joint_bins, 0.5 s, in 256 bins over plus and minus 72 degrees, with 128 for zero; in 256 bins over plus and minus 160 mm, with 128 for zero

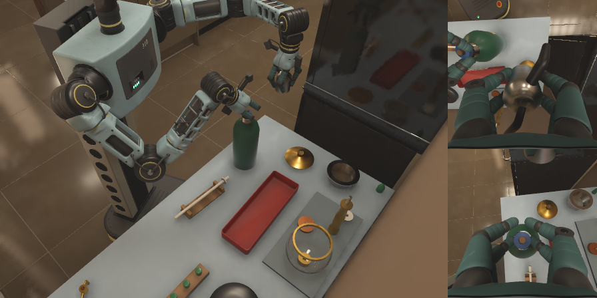R joints 33 -1 -37 112 33 -96 84, 454 92 275, 30 58 -76, 89 -46 0, 8, tips 19 -13 129, 19 11 128, -19 19 130, -19 -19 130. L joints 96 37 -81 82 -87 103 112, 536 186 333, 0 0 -100, 40 91 0, 28, tips 20 22 130, 19 -22 130, -19 -22 130, -19 22 130. Torso joints 711. Base. Camera 677 -713 1041, -24 60 -76, 93 36 0

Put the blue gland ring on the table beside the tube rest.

134 125 130 128 130 122 130 48 128 125 129 128 133 130 128 133 130 128 124 130 128 128 128 128 128 128 128 29 127 129 128 129 128 128 129 128 128 129 128 128 128 128 128 128
